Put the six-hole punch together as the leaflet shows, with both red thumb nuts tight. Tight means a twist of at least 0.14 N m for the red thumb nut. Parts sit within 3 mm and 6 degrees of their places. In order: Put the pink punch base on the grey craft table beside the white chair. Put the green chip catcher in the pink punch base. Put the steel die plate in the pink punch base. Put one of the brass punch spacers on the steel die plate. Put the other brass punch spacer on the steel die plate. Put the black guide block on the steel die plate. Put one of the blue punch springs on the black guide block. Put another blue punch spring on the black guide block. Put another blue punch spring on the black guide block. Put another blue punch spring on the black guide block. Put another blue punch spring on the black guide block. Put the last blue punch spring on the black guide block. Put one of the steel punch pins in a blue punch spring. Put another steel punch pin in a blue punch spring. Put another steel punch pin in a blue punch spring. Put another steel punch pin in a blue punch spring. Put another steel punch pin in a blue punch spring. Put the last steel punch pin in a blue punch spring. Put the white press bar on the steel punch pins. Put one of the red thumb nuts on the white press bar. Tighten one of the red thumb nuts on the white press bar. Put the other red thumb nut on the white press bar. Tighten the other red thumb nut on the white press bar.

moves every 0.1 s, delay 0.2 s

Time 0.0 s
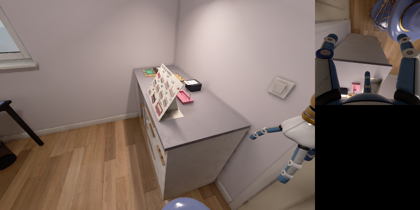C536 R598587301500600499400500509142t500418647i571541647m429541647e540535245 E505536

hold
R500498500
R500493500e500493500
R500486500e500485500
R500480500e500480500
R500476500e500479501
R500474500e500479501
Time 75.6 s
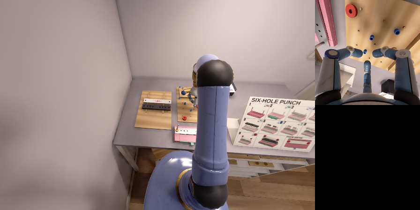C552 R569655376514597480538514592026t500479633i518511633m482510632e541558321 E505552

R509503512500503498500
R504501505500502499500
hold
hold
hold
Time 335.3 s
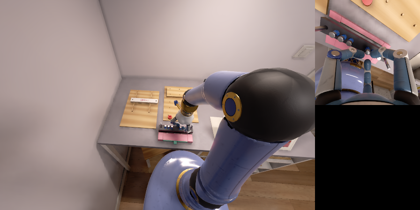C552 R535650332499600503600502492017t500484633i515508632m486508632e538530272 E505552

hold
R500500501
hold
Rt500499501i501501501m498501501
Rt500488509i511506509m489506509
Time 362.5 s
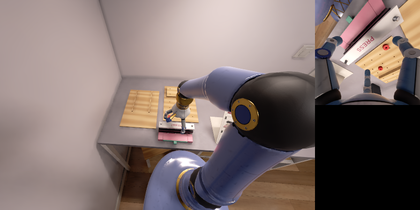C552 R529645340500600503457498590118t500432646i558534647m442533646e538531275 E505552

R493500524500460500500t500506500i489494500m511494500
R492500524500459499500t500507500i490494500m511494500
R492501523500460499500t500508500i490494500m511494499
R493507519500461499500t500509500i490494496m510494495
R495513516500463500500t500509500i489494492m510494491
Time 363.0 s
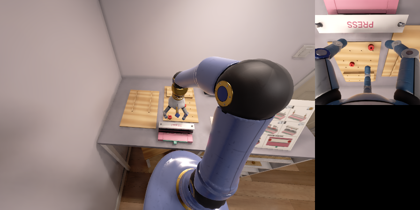C552 R525645351500600501410499543090t500441647i544525647m457525646e537535287 E505552

R496520512500466500500t500509500i489494488m511493488
R498524508500469500500t500510497i490494490m510494491
R499526504501473500500t500511492i491495494m509495495
R500526502501477500500t500512489i497498498m502499499
R499522500500483500500t500512489i497498499m503498499
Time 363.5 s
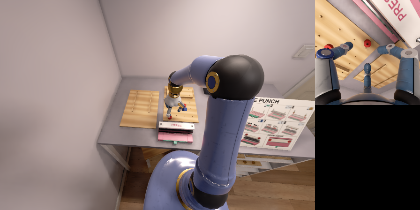C552 R523654358500600500402500480053t500457645i527515634m474515633e538540299 E505552

R500516500500489500500t500510494i497499500m502499500
R500508500500494500500t500508498
Rt500497503i497499499m502498499
R500500500t500497501i495496497m505497497
Rt500499499i500499500m499500500
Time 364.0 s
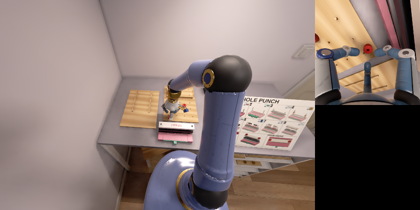C552 R523663359500600499409500457035t500473633i522513633m478513633e539543304 E505552

R500500500501499500500t500505498m499501501
R500504499501492500500i502502501
R499508499500484500500
R499511500500483500500i501501500
R499513500500485500500m499500500
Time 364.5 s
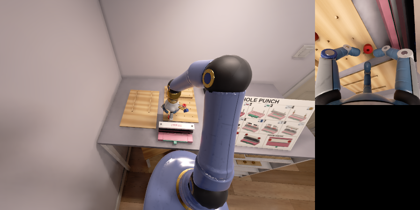C552 R523665359500600500415500447033t500474633i521512632m479512632e540544305 E505552

R500515499500491500500
R500515499
R500510500
hold
hold
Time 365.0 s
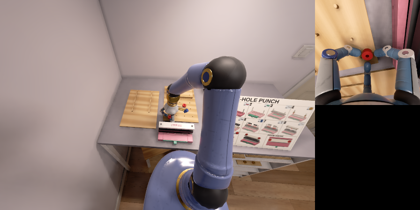C552 R523672358500600500423500436034t500474633i522513632m478512632e540547309 E505552

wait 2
Rt500503499i498499500m502499500
Rt500506499i496497500m504498500
Rt500505500m504498500
Rt500503500i496497500m504498500
Rt500503500i496498500m504498500
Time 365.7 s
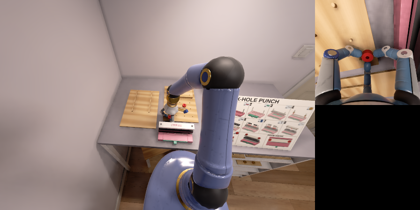C552 R523672358500600500423500436026t500479632i519511632m481511633e540547309 E505552

Rt500503500i496498500m504498500
Rt500499499i498499499m502499499
Rt500501498i496498497m504498497
Rt500504497i493496495m507496495
hold
Rt500503498i495497497m505497497
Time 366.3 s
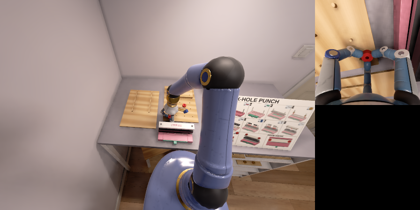C552 R523672358500600500423500436022t500480632i516509632m484509632e540547309 E505552

Rt500502499i496498498m504498498
R501498500
R500488500
R501476499500499500500
R504463496500496500500
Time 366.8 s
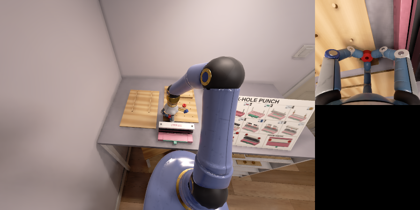C552 R523670358500600500423500436021t500480632i516509632m484509632e540546308 E505552

R510457490500494500500
R524462477500492500500t500503498i495497497m505497497
R537471465500490500500t500504498
R542478460500489500500i494496496m506497496
R541480462499490500500
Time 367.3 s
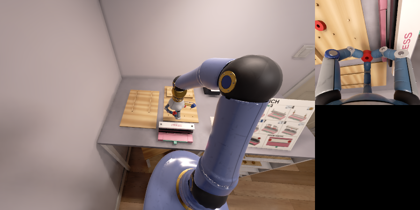C552 R534650347500600501433501426021t500480632i516509632m484509632e544535289 E505552

R536483467499491500500
R529487472499493500500m505496497
R522491479499495499500
R515493486499496499500
R507496493
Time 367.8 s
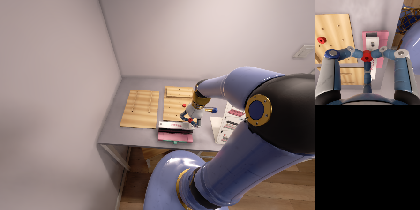C552 R549643333500600501443501418021t500480632i516508632m484509632e542530269 E505552

Rt500502499i497498498m503498498
R501500500
hold
hold
R500502500
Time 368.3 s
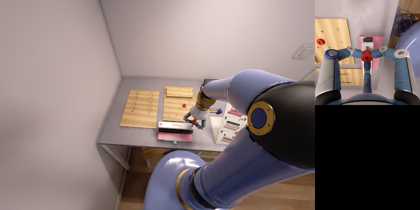C552 R551642331500600500445500417021t500480632i516509632m484509632e542530267 E505552

R500504500
R500505500
R500505499
R499505499
R499505500
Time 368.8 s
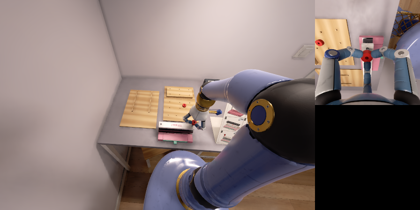C552 R551644330500600500445500417021t500480632i516509632m484509632e542530268 E505552

R500505500
R500505499
R500505499
R500505500
R500504500
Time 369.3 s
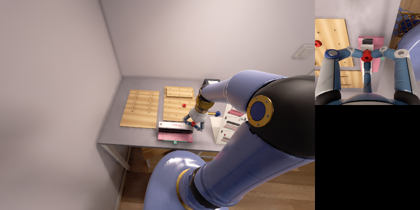C552 R551647330500600500445500417021t500480632i516509632m484509632e543530270 E505552

R499504500
R499504500
R500504500
R501504500
R501504500
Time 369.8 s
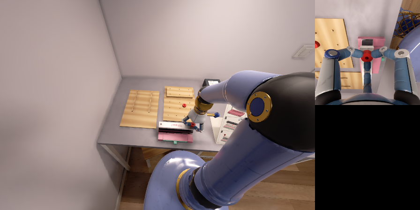C552 R551649330500600500445500417021t500480632i516509632m484509632e544531272 E505552

R500504500
R500504500
R500499500t500503498i497497498m504496498
Ri496496498
Rt500504498
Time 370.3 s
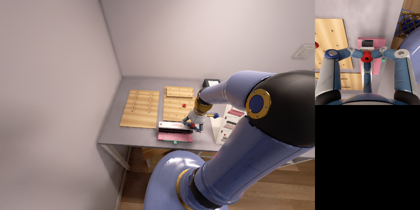C552 R551650330500600500445500417021t500480631i516509631m484509631e545531273 E505552

R501500500
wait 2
R501500500499523500500m505496497
R501500500499547500500
R501500500500556500500
R501500500500557500500
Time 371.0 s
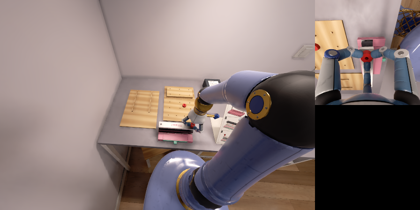C552 R551650330500600500421500439021t500480631i516508631m484509632e545531273 E505552

R501500500499557500500
R501500500499558500500
R501500499500558500500
R502500499500558500500
R502500499500557501500
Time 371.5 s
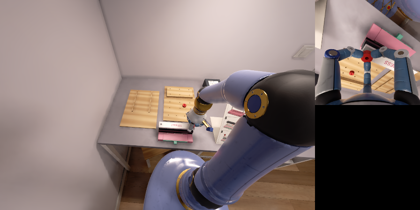C552 R551650330501600500408501540021t500481631i516508632m484509632e544531273 E505552

R501500498500557501500m505494496
R501500498500557500500i495496497
R501500498499558500500
R501500498499558500500
R501500498500558500500
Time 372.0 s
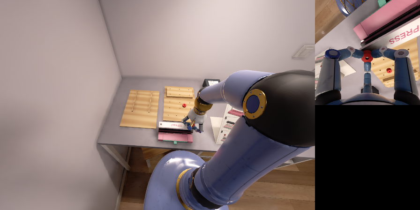C552 R551650331500600500478500598021t500481631i516509632m484509632e544531273 E505552

R501500498500557500500
R500500498500557501500
R500500498500557501500
R500500498500557500500
R499500498499558500500
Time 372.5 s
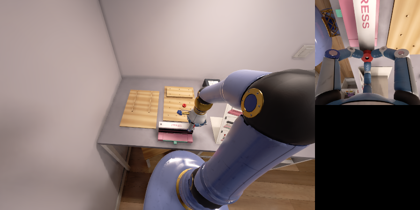C552 R551650331500600500575500567021t500481631i517508632m484509631e543531273 E505552

R499500498500558500500
R499500498500557500500
R499500499500557500500
R499500499499558500500
R499500499500557500500
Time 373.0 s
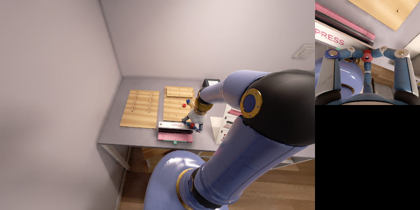C552 R551651330500600500594500467021t500480631i517508632m485509631e542531273 E505552

R499500500500557500500i494498497m503494497
R500500500500553500500
R500500500500538500500
R500500500500519500500
R500500500500510500500i496498498m503496498
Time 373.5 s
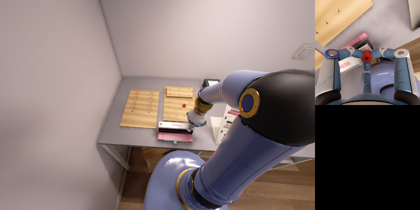C552 R551651330500600500523500403021t500480631i516508631m484508631e542531273 E505552

R500500500499509500500t500503499i497498499m502497499
R500500500499508500500
R500500500500508500500
R500500500500508500500i497498498m503497498
R500501500500509500500e491500502
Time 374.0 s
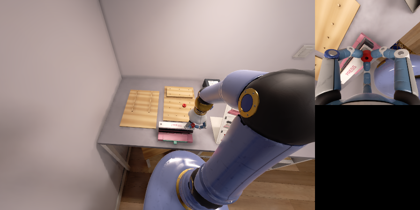C552 R551651330500600500501500400021t500480632i516508632m483508632e542531273 E505552

R500501500500509499500e484501503
R500500500500509499500e482501503
R501500501500509500500t500504498i497497498m504496498e483501503
R501500501500509500500t500505498i496497497m504496497e483502503
R501500501500508499500t500504498i496497498e484502502
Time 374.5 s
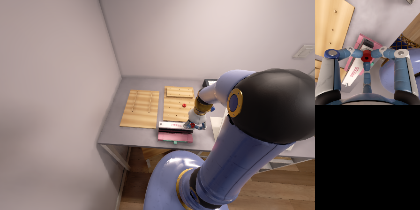C552 R551651330500600499487499401021t500480632i516508632m483508632e536531275 E505552

R501500501500505499500t500505498i495497497m505496497
hold
hold
Rt500502499i498498499m503497498
Rt500500499i500499500m501500500
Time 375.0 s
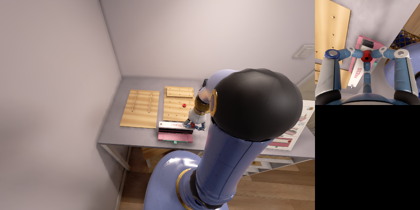C552 R551651330500600499477500403021t500481632i516508632m483508632e532532275 E505552

Rt500499500i501500500m499500500
Rt500498500i502501500m499500500
R500500500t500498500i502501500m498501500
Rt500498500i502501500
hold
Ri502501500m499500500
R500499500500490500500m499501500
R500499500500468500500i501501500
R500499500500450500500t500499501
